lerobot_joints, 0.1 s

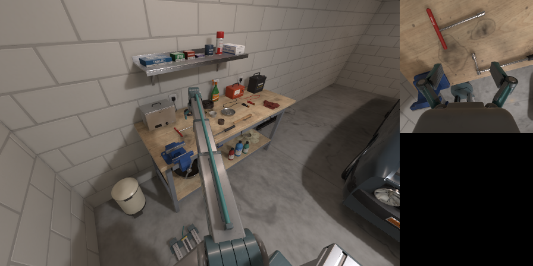R joints 26 99 186 184 2 -87 -10, 833 -369 187, 20 -5 -98, -27 -96 0, 96. Torso joints 690. Base. Camera 25 121 791, 64 -44 -63, -57 -82 0
{"j1.pos": 25.9, "j2.pos": 99.0, "j3.pos": 185.6, "j4.pos": 184.4, "j5.pos": 2.4, "j6.pos": -87.3, "j7.pos": -10.2, "grip.pos": 100, "t1.pos": 690.2, "forward.pos": 0.0, "left.pos": 0.0, "turn_left.pos": 0.0}

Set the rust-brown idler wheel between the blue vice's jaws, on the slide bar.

{"j1.pos": 30.3, "j2.pos": 97.8, "j3.pos": 196.9, "j4.pos": 195.7, "j5.pos": 2.7, "j6.pos": -86.2, "j7.pos": -11.7, "grip.pos": 100, "t1.pos": 690.2, "forward.pos": 0.0, "left.pos": 0.0, "turn_left.pos": 0.0}
